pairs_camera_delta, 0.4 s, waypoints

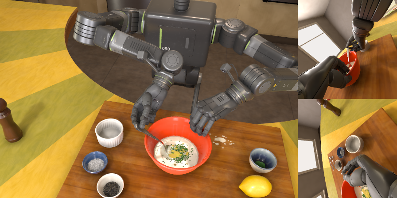R -24 76 743, -10 75 -65, -62 46 64, 0, tips 14 41 124, 26 51 124, 6 53 125, -10 43 56, -22 42 51. L 146 86 787, -35 78 52, 84 2 54, 0, tips 16 -41 123, 21 -55 125, 4 -51 124, -13 -49 121, -27 -51 109. Camera 720, 1 -73 -68

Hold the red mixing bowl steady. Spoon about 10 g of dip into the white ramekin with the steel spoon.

R: thumb thumb_x=+3 thumb_y=+36 thumb_z=-19 index index_x=-6 index_y=-11 index_z=-6 middle middle_x=-1 middle_y=-23 middle_z=-16 ring ring_x=+0 ring_y=+0 ring_z=+0 little little_x=+0 little_y=+0 little_z=+0 | L: position x=+0 y=+0 z=+0 rotation rx=+0.0 ry=+0.0 rz=+0.0 grip=+1 thumb thumb_x=-3 thumb_y=-24 thumb_z=-11 index index_x=-1 index_y=+15 index_z=-6 middle middle_x=+0 middle_y=+4 middle_z=-2 ring ring_x=+1 ring_y=+3 ring_z=-1 little little_x=+1 little_y=+2 little_z=-1
